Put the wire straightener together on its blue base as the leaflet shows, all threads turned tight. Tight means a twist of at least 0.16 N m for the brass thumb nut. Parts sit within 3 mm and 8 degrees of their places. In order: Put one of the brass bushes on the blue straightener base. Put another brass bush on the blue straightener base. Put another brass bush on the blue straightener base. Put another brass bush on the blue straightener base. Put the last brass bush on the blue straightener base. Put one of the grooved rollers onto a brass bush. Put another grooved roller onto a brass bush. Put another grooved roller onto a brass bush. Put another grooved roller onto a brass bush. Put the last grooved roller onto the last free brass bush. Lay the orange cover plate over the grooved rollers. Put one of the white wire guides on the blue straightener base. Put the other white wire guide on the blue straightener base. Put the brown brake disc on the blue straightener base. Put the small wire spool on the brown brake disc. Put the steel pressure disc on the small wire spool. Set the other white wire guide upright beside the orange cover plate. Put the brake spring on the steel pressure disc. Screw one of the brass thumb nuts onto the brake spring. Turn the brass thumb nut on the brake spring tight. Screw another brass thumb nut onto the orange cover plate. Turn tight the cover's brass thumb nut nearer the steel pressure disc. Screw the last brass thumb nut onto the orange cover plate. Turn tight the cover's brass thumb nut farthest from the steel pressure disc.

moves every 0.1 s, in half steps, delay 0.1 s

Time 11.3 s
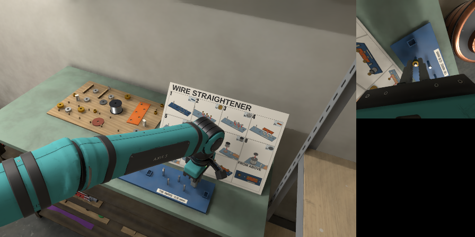C542 R527679370500600500439500421015

R499512498
R499512498
R499512498
R499512498
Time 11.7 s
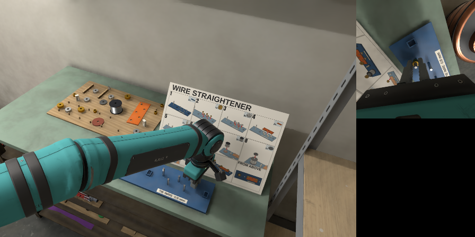C542 R527681370500600500439500421015

R499512498
R499512498
R499512498
R499510498
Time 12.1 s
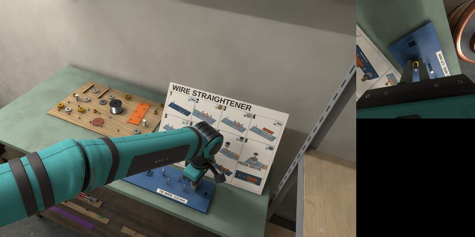C542 R527684370500600500439500421015

R499508498
hold
R498500497502500499510
R498498497502500499508
